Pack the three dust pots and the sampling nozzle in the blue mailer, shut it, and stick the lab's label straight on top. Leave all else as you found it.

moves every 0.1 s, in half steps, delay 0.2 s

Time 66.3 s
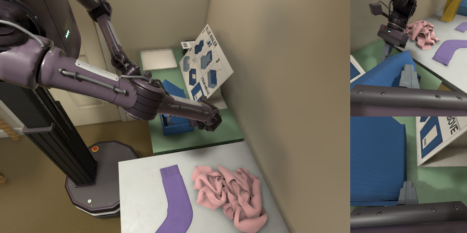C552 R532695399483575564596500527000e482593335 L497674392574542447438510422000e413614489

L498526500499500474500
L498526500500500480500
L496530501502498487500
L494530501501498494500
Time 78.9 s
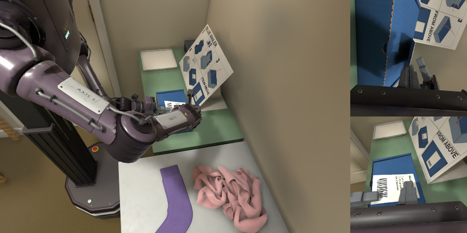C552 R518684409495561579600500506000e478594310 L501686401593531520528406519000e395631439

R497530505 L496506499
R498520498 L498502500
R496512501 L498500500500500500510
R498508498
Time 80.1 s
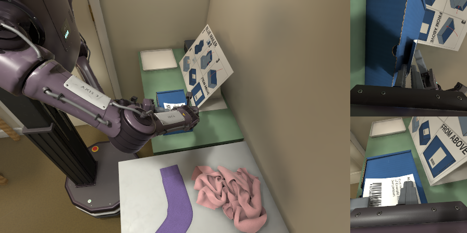C552 R518690412495560580600500506000e477598316 L499688400593532520528406519010e395631438

R487508496 L448484504500500500503
R476508492 L439474511
R468508490 L435464522500500498530
R462508491 L442458537
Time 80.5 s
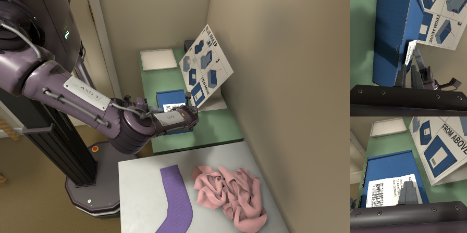C552 R516690411495560580600500506000e477598314 L488685401593532519528406519010e387631443

R460508491 L454454549502500498540e470484567
R458508492 L471452562502500500533
R460508491 L480456567500500500500
R459508489 L487462559
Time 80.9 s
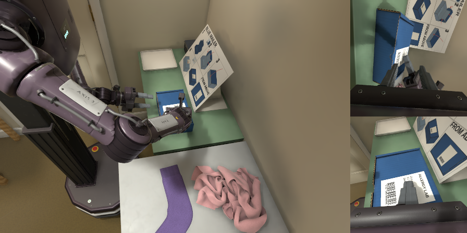C552 R508691410495561579600500506000e475598309 L478675411593532519528406518061e379627457

R459510489 L490470545
R459508489 L495482525
R464508491 L498492509
R484508493
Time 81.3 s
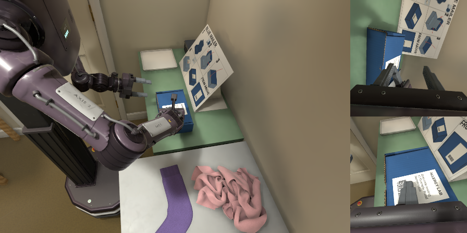C552 R500691409495560580600500506000e472599304 L476668421593531519528406519066e376623468

R502508498 L500500500
R521506502
R535506504
R542506504
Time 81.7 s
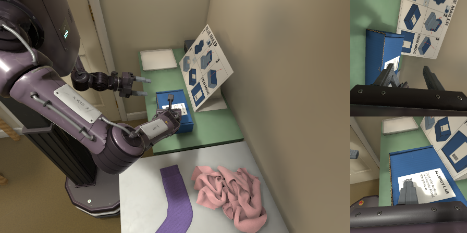C552 R500691408495560580600500506000e472599304 L476668421593531519528406519066e376623468

R540506507
R540506505
R540506505
R542506504
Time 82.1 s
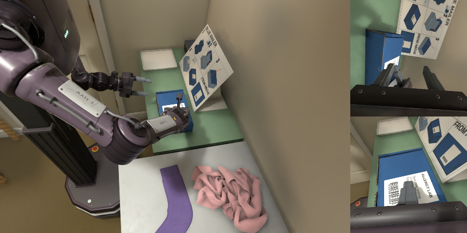C552 R510690410495560580600500506000e475598310 L476668421593531519528406519066e376623468

R538506505
R529506503
R518506501
R508506499
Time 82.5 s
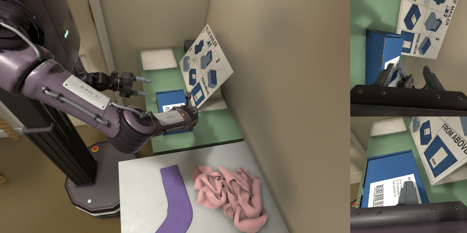C552 R518690412495560580600500506000e477598317 L476668421593531519528406519066e376623468

hold
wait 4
L500500498
hold
hold
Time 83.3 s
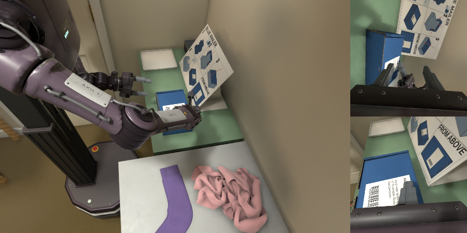C552 R520690412495561579600500506000e478598318 L476668421593531519528406519066e376623467

hold
R497496496498500500510
R497484494498500500527
R500460488 L498498500
R500442476500500500540
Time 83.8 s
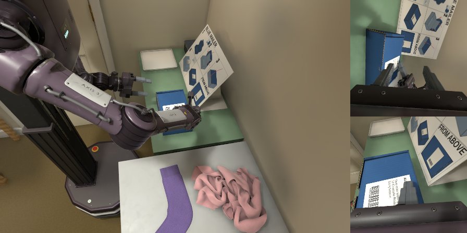C552 R520690412495561579600500506000e478597316 L476668421593531519528406519066e376623467

R500432459500500500540
R501430449500500500540
R502430447500500500531
R501436449
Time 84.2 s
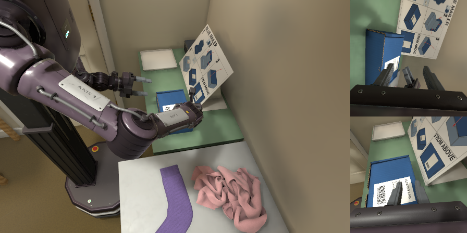C552 R520677405495561579600500506042e478589303 L476668421593531519528406519066e376623467

R501452461
R500468476
R498482488
hold
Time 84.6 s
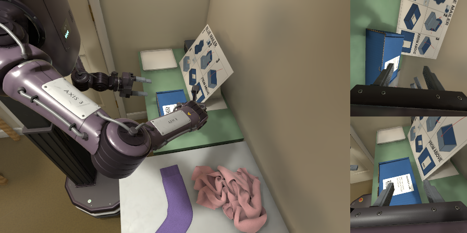C552 R521665395495561579600500506066e476582293 L476668421593531519528406518066e376623467

hold
hold
hold
hold
R498500502
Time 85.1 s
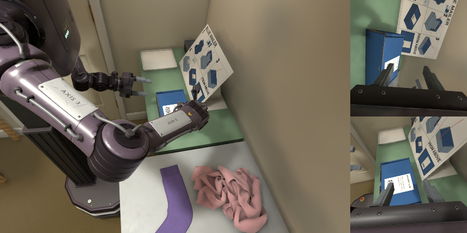C552 R521664394495561579600500506066e476581293 L476668421593531519528406519066e376623467

hold
hold
hold
hold
hold
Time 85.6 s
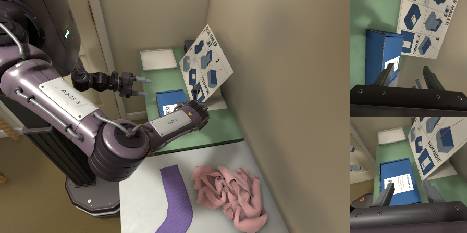C552 R521664394495561579600500506066e476581293 L476668421593531519528406519066e376623467

hold
hold
hold
hold
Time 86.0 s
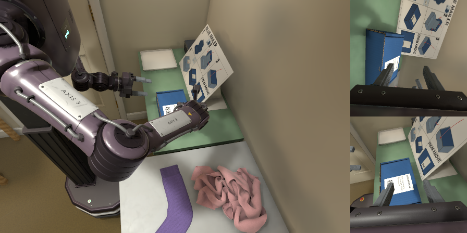C552 R521664394495561579600500506066e476581293 L476668421593531519528406519066e376623467

done
